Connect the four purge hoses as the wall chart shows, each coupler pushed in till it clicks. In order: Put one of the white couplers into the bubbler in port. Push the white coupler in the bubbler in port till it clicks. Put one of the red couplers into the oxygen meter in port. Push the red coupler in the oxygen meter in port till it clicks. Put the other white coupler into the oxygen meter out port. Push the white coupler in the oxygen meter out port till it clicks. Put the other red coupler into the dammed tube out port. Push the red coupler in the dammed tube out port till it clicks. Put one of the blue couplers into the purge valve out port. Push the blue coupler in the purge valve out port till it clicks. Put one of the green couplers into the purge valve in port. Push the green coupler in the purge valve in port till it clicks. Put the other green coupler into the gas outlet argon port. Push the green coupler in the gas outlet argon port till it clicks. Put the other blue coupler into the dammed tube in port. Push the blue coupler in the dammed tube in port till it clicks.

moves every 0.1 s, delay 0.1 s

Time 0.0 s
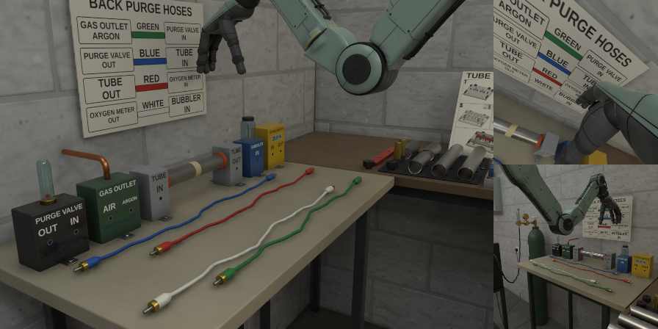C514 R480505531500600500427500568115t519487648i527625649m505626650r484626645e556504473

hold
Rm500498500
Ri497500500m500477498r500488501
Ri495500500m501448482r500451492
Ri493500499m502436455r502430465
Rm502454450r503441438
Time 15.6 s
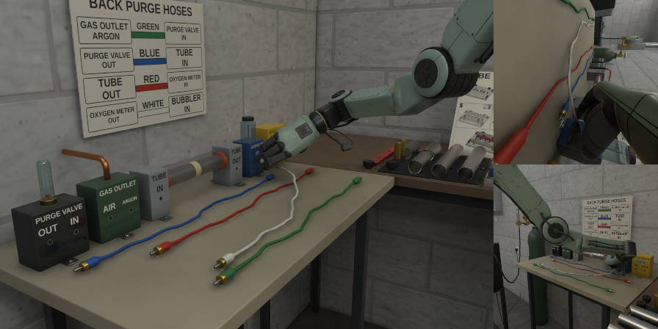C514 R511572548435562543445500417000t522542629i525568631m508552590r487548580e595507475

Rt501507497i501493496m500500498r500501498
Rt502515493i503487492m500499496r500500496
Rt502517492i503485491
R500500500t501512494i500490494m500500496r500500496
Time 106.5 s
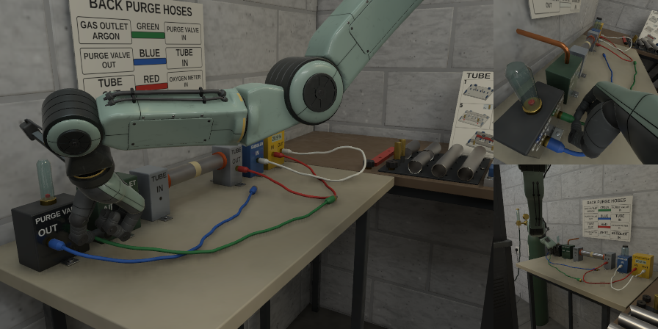C514 R429573424460591507554518582000t522547629i525564631m508554576r486552567e518510426

R492501505
R492500505
hold
R492499505
R492498506
hold
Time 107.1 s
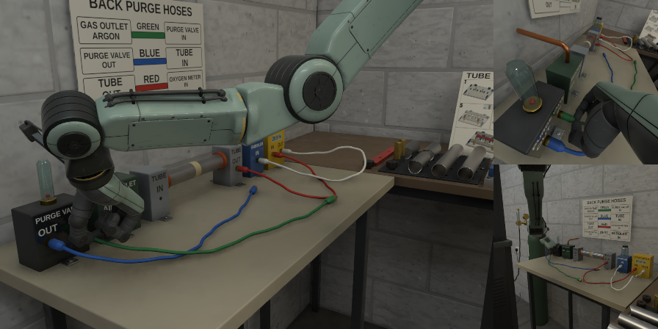C514 R429573424460591507554518582000t522547629i525564630m508554576r486552567e517510425

hold
R494499505t503518489i503483489m500500501r500500501
R496499504t502507495i502494495m500499506r500498505
R498498502t501493500i499508499m500499510r500497508
R499497501t500489502i498513500m500501509r500499507
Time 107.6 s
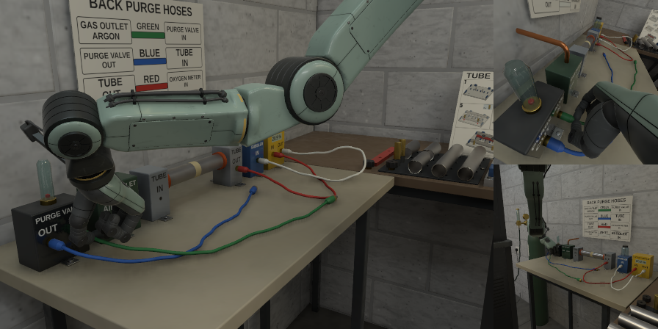C514 R429573424460591507554518582000t522546628i526565630m508553579r486550570e518510426

R502494500t500488502i497513500m500500507r500499507
R505491501500499499500t500493500i498507501m500499505r500499505
R510486507501496499500t500498499i499501501
R516485516502492499500t500501499
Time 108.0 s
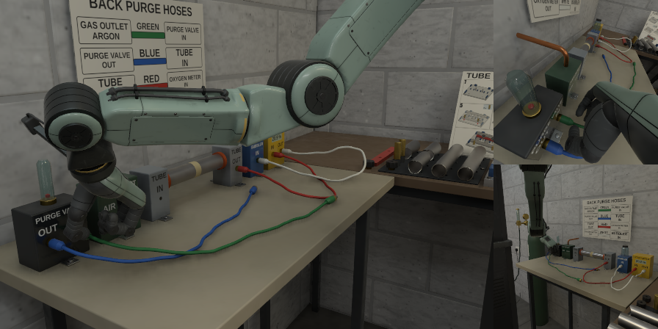C514 R431569425460591506552517584011t522535629i523578631m508552589r486548579e521513427

R521489526503489498500i500499500
R523493534504487497500
R526496540505486496500
R529497542507485495500
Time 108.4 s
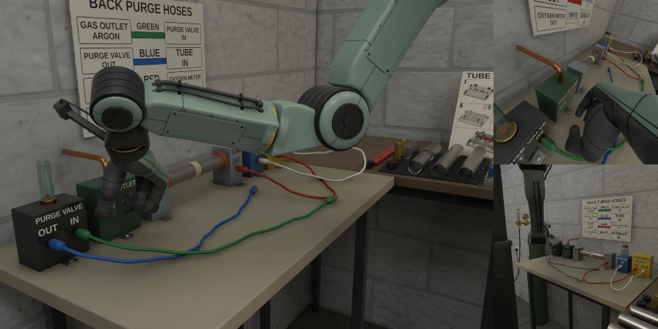C514 R440565436462593503538512592010t522536629i523577631m508552590r486548579e531522433

R531498542508485493500
R531499541509485491500
R531500540510486490500
R530500538510488489500
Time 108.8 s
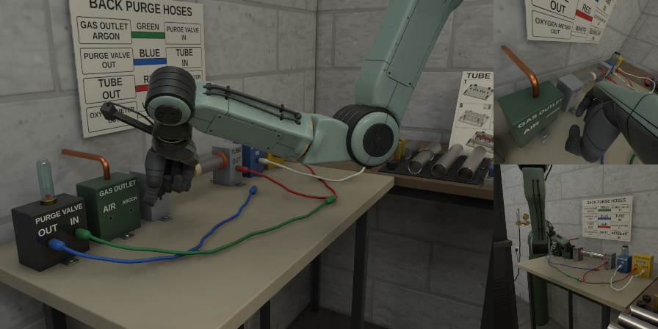C514 R455564457474596507514496599010t522536629i523577631m508552590r486548579e550533444

R529500536509489487500
R528500535508489486500
R527501534508490486500
R527501532508491486500
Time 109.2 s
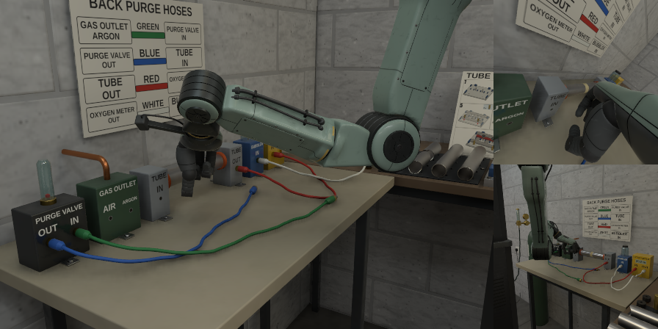C514 R468564472492598516494484598010t522536629i523577631m508552590r486548579e561536449

R526500531508491485500
R525500530507491484500
R525500529506491484500
R524500528506492484500
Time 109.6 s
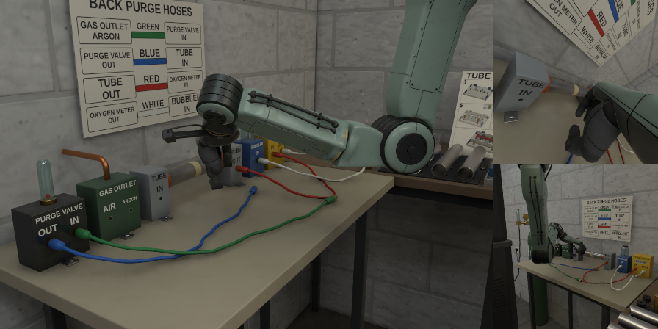C514 R479564485509596525478478595010t522536629i523577631m508552590r486548579e566538451

R523500527506492484500
R522500526505492483500
R523499526505491483500
R522498526504491484500
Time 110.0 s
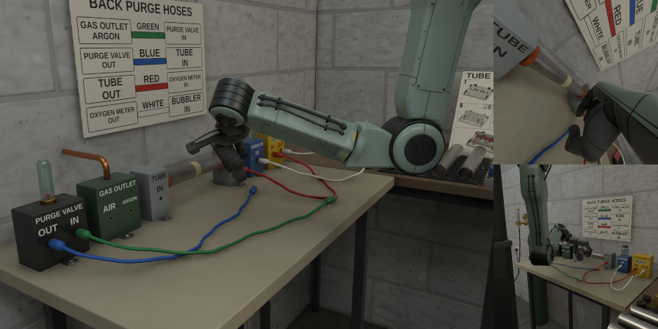C514 R490564497529589534461479589010t522536629i523577631m508552590r486548579e572538453

R522498526504491484500
R521498526504491484500
R521498525504490484500
R521497525504490484500
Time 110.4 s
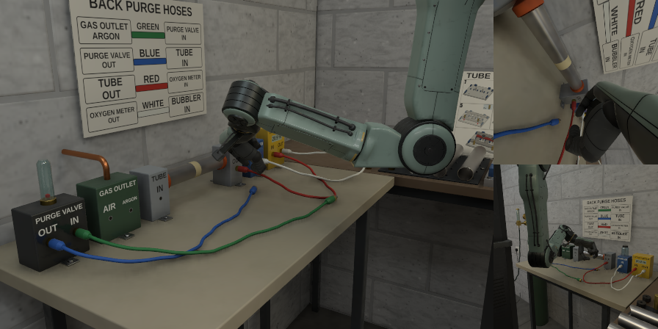C514 R500563509545578544444486582010t522536629i523577631m508552590r486548579e578539454

R521497525503490485500
R520497524503490486500
R516496520503491489500
R511497513502494492500
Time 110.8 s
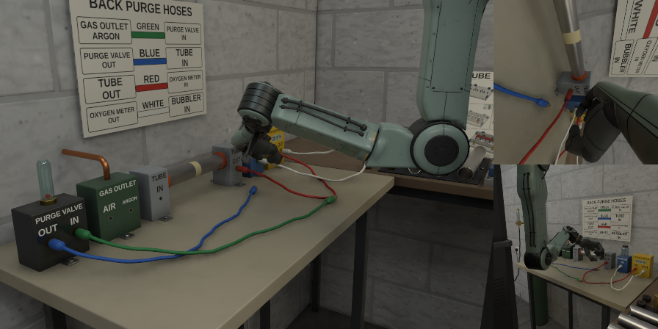C514 R510561520553565554430497572010t522536629i523577631m508552590r486548579e584539453

R505498507501496495500
hold
hold
hold
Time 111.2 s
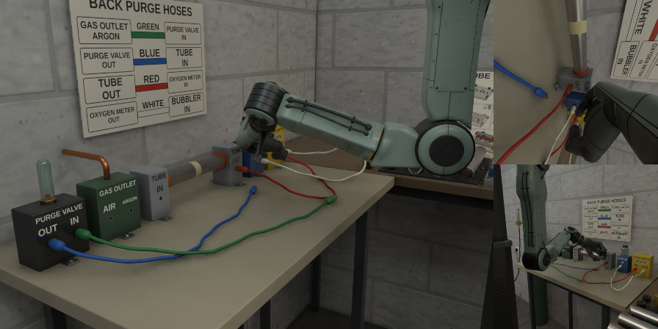C514 R512560523554561558427501568010t522536629i523577631m508552590r486548579e587539453

hold
B496500500
B487500500
B474500500
R503499498 B462500500
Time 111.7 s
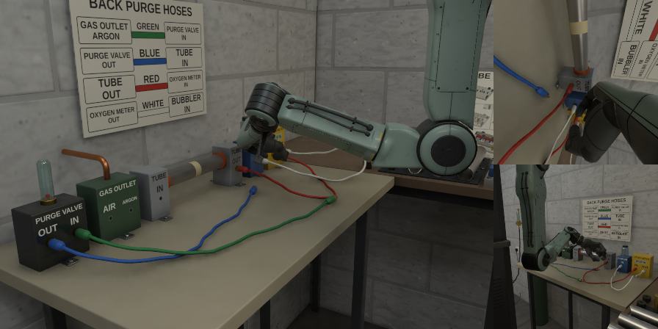C514 R513560522555561557427501568010t522536629i523577631m508552590r486548579e588539451

B453500500
B449500500
B447500500
B449500500
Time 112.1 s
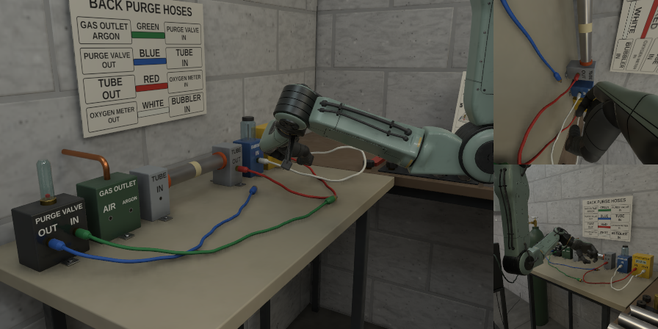C514 R530560506554561558427501568010t522536629i523577631m508552590r486548579e607539434

B454500500
B463500500
B474500500
R498501502 B487500500
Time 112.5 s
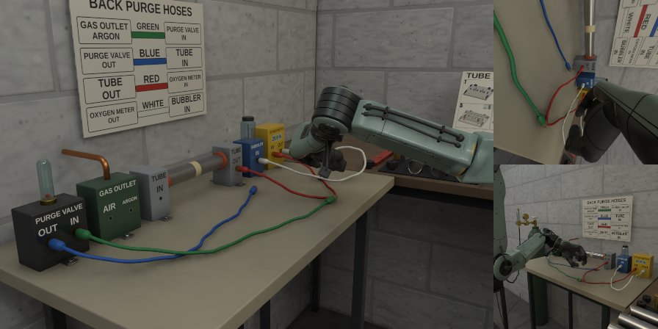C514 R543560494554561558427500568010t522536629i523577631m508552590r486548579e617539424

hold
hold
hold
hold
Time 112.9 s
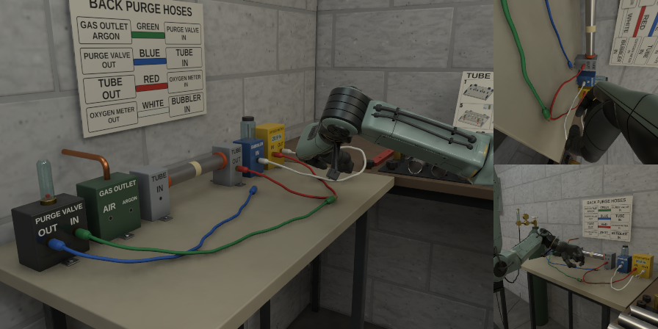C514 R544560493554561558427501568010t522536629i523577631m508552590r486548579e620539422

R500504497500499500500
R497511497500498500500
R495519496500498500500
R494523494500497501500
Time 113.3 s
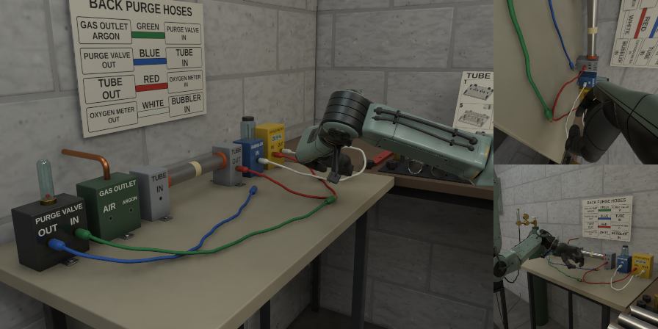C514 R544562492554561558426501567010t522536629i523577631m508552590r486548579e620539422

R494524493500496501500
R495524494500497501500
R498522498500498501500
R500518502500498501500
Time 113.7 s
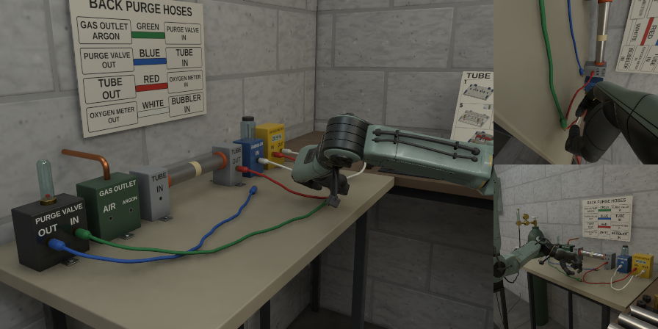C514 R541574489550561561423500564010t522536629i523577631m508552590r486548579e622539422

R504513505
R506508506
R506505507
R506503507
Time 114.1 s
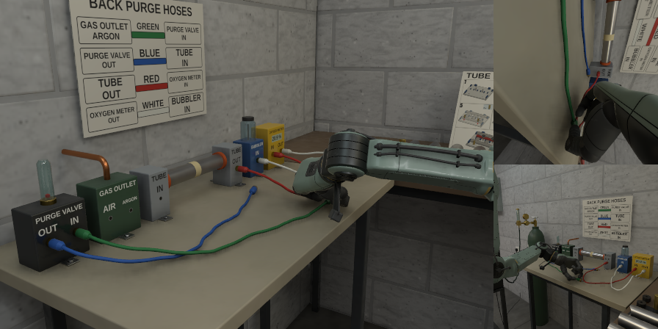C514 R543579491549561562422499563010t522536629i523577631m508552590r486548579e624539421

R504502506
R503502504
hold
hold
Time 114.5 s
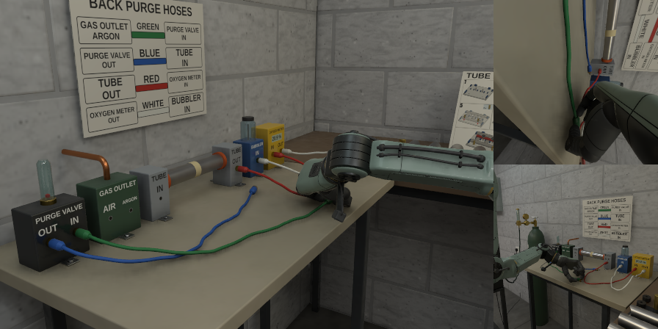C514 R544580494549562562422499563009t522536629i523577630m508552590r486548579e625539421

hold
Rt500502500i500497500
Rt500504500i500495500
hold
Ri500495500
